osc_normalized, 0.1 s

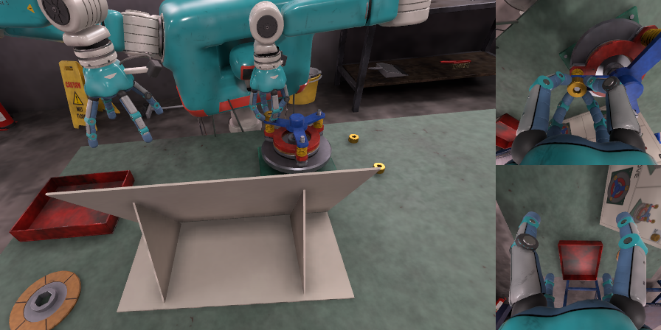R 326 -339 224, -1 0 -100, 47 -88 -1, 126, tips 0 -73 123, 72 0 123, 0 72 123, -72 0 123. L 293 -17 144, -1 1 -100, 4 100 1, 25, tips 0 19 124, 22 0 124, 0 -19 124, -18 0 124. Base. Camera 854 -246 490, -74 21 -64, 34 94 -9

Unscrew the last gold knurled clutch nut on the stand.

[0.000, 0.000, 0.000, 0.000, 0.000, 0.000, -1.00, 0.000, 0.000, 0.000, 0.000, 0.000, 0.000, 0.000, 0.000, 0.000, 0.000, 0.000, 0.000, 0.000, 0.000, 0.000, 0.000, 0.000, 0.000, 0.68, 0.000, -0.024, -0.007, -0.036, 0.000, -0.011, 0.000, 0.021, -0.016, 0.033, 0.000, -0.014, 0.000, 0.000, 0.000]
